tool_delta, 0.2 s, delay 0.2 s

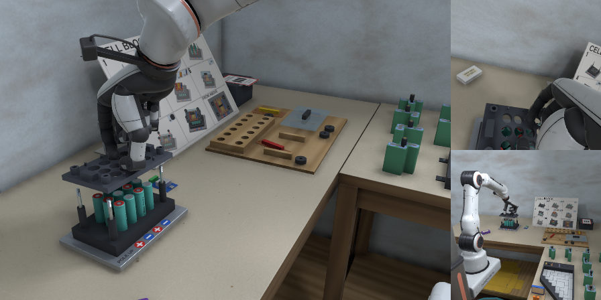R -175 339 632, -7 98 -16, -57 9 82, 15, tips 24 41 155, 25 92 157, 9 64 89, -15 60 80, -31 59 72. Base. Camera 469, 0 44 90, 100 0 0

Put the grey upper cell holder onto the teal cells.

R500502512500502500485t501508497i501491496m500500500r500500500l501500500 B500500500
